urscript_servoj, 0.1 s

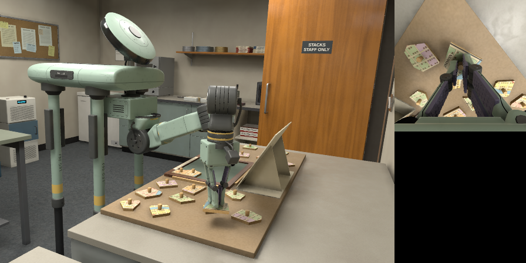R joints 6 113 87 62 71 102 -25, 700 -388 85, 1 0 -100, -72 -70 -1, 8. Torso joints 601. Base. Camera 950 -1096 403, -40 90 -20, 91 41 4
servoj([0.1021, 1.9668, 1.5194, 1.0862, 1.2468, 1.7887, -0.4346])
rq_move(238)
set_torso([0.601])
set_base([0.000, 0.000, 0.0000])

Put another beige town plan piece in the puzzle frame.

servoj([-0.0895, 1.9834, 1.4439, 1.3412, 1.1911, 1.7734, -0.4744])
rq_move(255)
set_base([0.000, 0.000, -0.0001])
